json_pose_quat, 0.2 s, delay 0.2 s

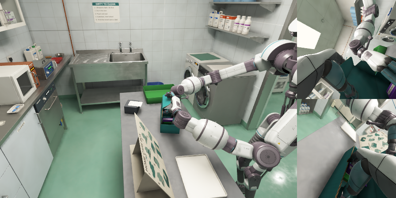R 722 -28 23, 24 4 -97, -7 100 2, 98, tips 22 -1 153, 30 117 155, 6 116 154. L 785 25 215, 60 -64 -48, 22 70 -68, 105, tips 28 3 155, 28 -121 156, 6 -122 155. Base. Camera 823 1062 843, 7 -87 -50, -100 -9 1
{"right": {"position": [0.722, -0.028, 0.023], "rotation": [0.122, -0.034, 0.992, 0.015], "gripper": 0.098, "thumb": [0.022, -0.001, 0.153], "index": [0.030, 0.117, 0.155], "middle": [0.006, 0.116, 0.154]}, "left": {"position": [0.785, 0.025, 0.215], "rotation": [0.336, -0.024, 0.860, -0.384], "gripper": 0.105, "thumb": [0.028, 0.003, 0.155], "index": [0.028, -0.121, 0.156], "middle": [0.006, -0.122, 0.155]}, "base": [0.000, 0.000, 0.000]}

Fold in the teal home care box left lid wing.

{"right": {"position": [0.722, -0.028, 0.007], "rotation": [0.119, -0.039, 0.992, 0.008], "gripper": 0.083, "thumb": [0.021, 0.006, 0.154], "index": [0.032, 0.117, 0.155], "middle": [0.006, 0.117, 0.154]}, "left": {"position": [0.784, 0.026, 0.200], "rotation": [0.377, 0.068, 0.859, -0.339], "gripper": 0.098, "thumb": [0.021, -0.002, 0.156], "index": [0.030, -0.120, 0.156], "middle": [0.006, -0.121, 0.155]}}
